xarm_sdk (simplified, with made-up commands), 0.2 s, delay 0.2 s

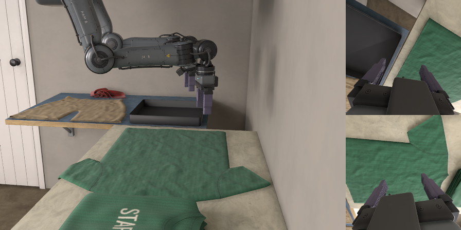R 490 -240 227, 0 0 -100, 0 -100 0, 94. L 525 202 215, 0 0 -100, 0 -100 0, 94. Base. Camera 191 -1434 546, 15 95 -27, 99 -15 0
right.set_servo_cartesian([490.3, -240.4, 226.6, 180.0, 0.0, 0.0])
right.set_gripper_position(850)
left.set_servo_cartesian([525.3, 201.6, 215.4, 180.0, 0.0, 0.0])
left.set_gripper_position(850)
base.move(0.0, 0.0, 0.0)

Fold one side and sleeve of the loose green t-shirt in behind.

right.set_servo_cartesian([490.3, -240.4, 186.3, 180.0, 0.0, 0.0])
left.set_servo_cartesian([525.3, 201.7, 174.7, 180.0, 0.0, 0.0])
base.move(-0.2, 0.0, 0.0)
